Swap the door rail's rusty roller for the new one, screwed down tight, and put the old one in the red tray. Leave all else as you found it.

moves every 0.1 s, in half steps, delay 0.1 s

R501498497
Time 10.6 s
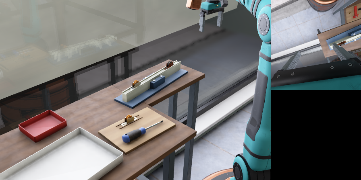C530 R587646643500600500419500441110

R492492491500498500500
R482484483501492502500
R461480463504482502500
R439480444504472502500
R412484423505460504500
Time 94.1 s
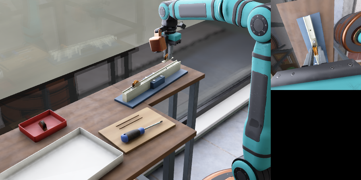C530 R537679631499600500575500434015

R508548516
R503536505
R500522500
hold
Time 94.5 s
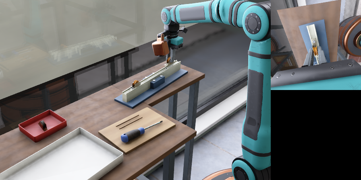C530 R539687635500600500576500435015

hold
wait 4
R501498497
R500498496
hold
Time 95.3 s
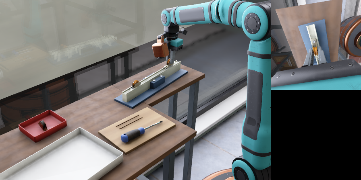C530 R539688635500600500576500435015

hold
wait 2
R500498500
R501500502
R501502502
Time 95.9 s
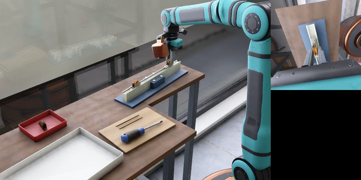C530 R539688635500600500576500435015

hold
R501502497
R501502497
R500506496
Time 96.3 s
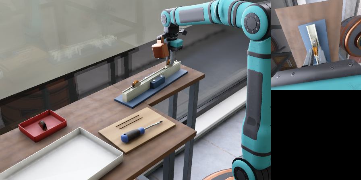C530 R539688635500600500576500435015

R501506497
R501510497
R501498497
hold
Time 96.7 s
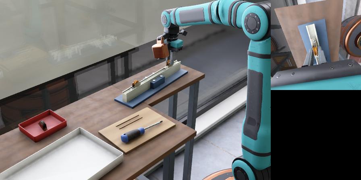C530 R539689635499600500576501435015

hold
hold
hold
hold
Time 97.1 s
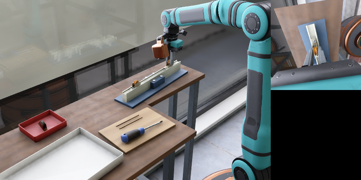C530 R539689635500600500576500434015

hold
hold
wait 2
R500498500
hold
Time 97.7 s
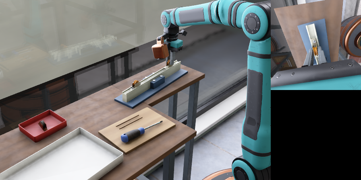C530 R539689635500600500576500435015

R499498498
R501498497
hold
R503498498
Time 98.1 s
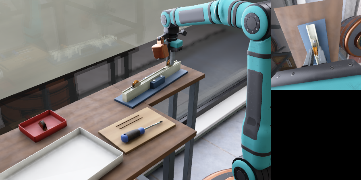C530 R539689635500600500576500435015

R502498499
hold
R500500500
R499502498
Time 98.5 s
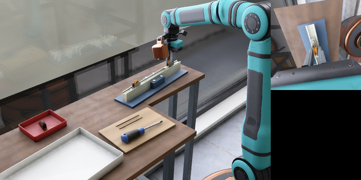C530 R539689635500600500576500435015

R501506497
R501506497
hold
hold
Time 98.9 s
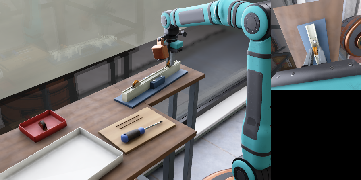C530 R539690635500600500576500435015

hold
hold
R500496500
R500494500
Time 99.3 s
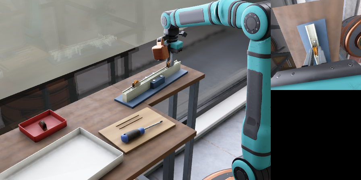C530 R539690635500600500576500435015

R499492498
R501490497
R501488497
R502488499
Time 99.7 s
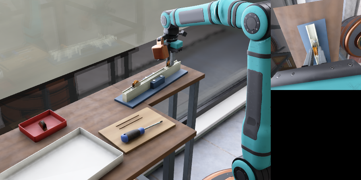C530 R539689635500600500576500435015

R502490499
R501490497
R501490497
hold
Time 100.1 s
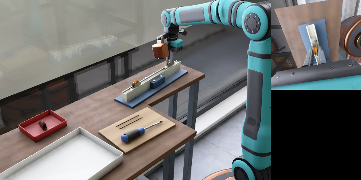C530 R539688635500600500576500435015

hold
hold
R500498500
R498498501
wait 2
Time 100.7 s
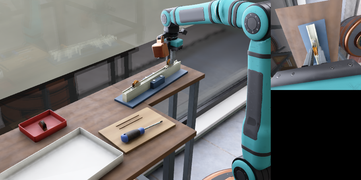C530 R539688635500600500576500435015

R501498497
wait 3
R502498499
R502500499
R502502499
hold
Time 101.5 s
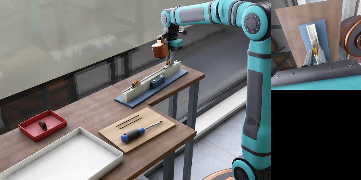C530 R539688635500600500576500435015

R501500497
hold
R501500497
hold
R501502497
R501504497
R501508497
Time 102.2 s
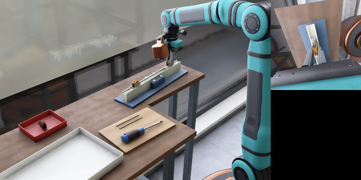C530 R539689635499600500576500434015

R501498497
hold
hold
hold
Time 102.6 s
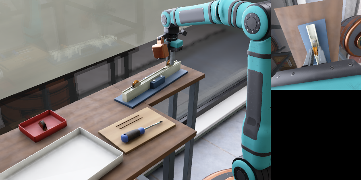C530 R539689635500600500576500434015

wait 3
R500498500
hold
hold
R501498497
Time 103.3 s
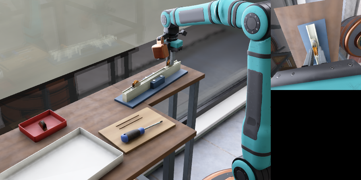C530 R539689635500600500576500435015

hold
R502498496
R502498499
hold
hold
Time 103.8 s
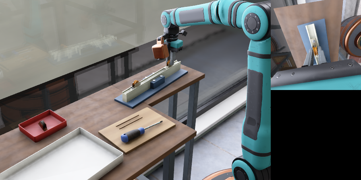C530 R539689635500600500576500435015

R500500500
R501504497
R501506497
R501504497
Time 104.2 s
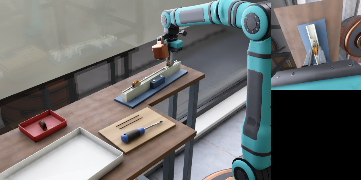C530 R539690635500600500576500435015

hold
hold
R500498500
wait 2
R501498497500500500519
